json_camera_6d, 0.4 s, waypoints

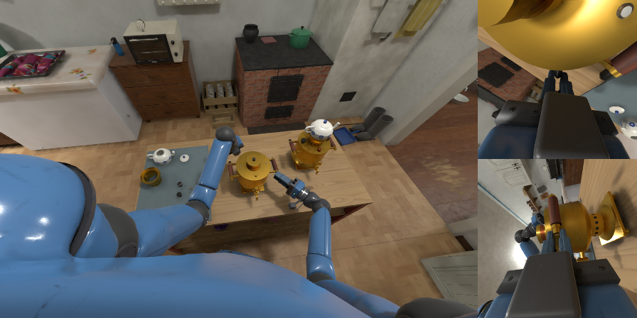R 183 79 814, -73 -56 38, 0 56 83, 12. L -12 -38 901, 19 25 95, -86 51 3, 13. Base. Head 14 56. Camera 881, 0 -56 -83
{"right": {"position": [0.183, 0.079, 0.814], "rotation": [0.679, -0.607, 0.414, 0.000, 0.563, 0.826], "gripper": 0.012}, "left": {"position": [-0.012, -0.038, 0.901], "rotation": [0.476, 0.822, -0.313, -0.859, 0.510, 0.033], "gripper": 0.013}, "base": [0.000, 0.000, 0.000], "head": [0.251, 0.971]}

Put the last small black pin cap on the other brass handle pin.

{"right": {"position": [0.184, 0.079, 0.815], "rotation": [0.681, -0.605, 0.413, 0.000, 0.564, 0.826], "gripper": 0.000}, "left": {"position": [0.072, -0.063, 0.911], "rotation": [0.256, 0.759, -0.599, -0.891, 0.426, 0.159], "gripper": 0.000}, "base": [0.000, 0.000, 0.000], "head": [0.250, 0.971]}
